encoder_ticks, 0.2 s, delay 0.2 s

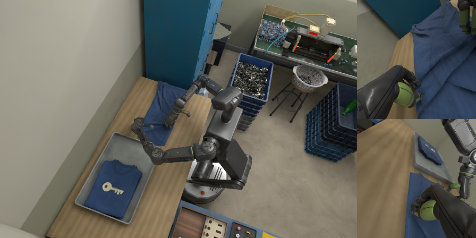R joints 70 35 -87 116 66 -52 9, 380 6 831, 0 0 -100, 28 96 0, 0, tips 14 41 125, 21 52 126, 4 51 126, -13 47 122, -27 49 109. L joints 76 32 -89 68 104 -48 -40, 587 112 817, 2 -1 -100, -41 91 -1, 12, tips 15 -33 123, 21 -60 125, 4 -61 125, -13 -56 121, -28 -58 109. Torso joints 373. Base. Camera 50 928 2490, 16 -52 -84, -90 -42 9
2843,2445,1053,3363,2797,1456,2148,0,14,41,125,21,52,126,4,51,126,-13,47,122,-27,49,109,2916,2415,1040,2827,3232,1500,1595,12,15,-33,123,21,-60,125,4,-61,125,-13,-56,121,-28,-58,109,373,0,0,2048

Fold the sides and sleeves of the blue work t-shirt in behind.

2844,2446,1053,3364,2798,1455,2148,0,16,56,120,20,41,122,5,46,124,-13,47,122,-27,50,109,2925,2419,1042,2834,3230,1486,1605,16,15,-30,124,21,-63,126,4,-63,126,-13,-60,122,-28,-62,109,373,0,0,2048
